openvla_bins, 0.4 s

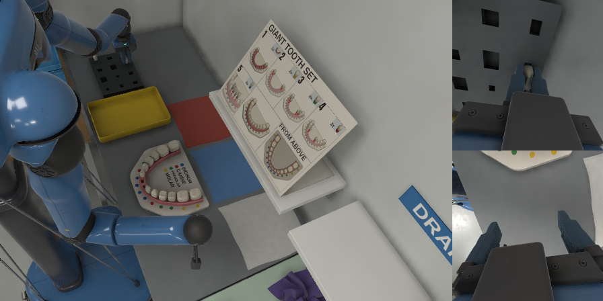R -119 259 1173, -22 25 94, 94 -21 27, 94. L -456 -416 1724, -11 57 81, 90 -30 33, 15. Base. Camera 1252, 10 -57 -81

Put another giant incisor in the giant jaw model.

128 128 128 128 128 128 255 131 114 109 128 128 128 0 128 128 128
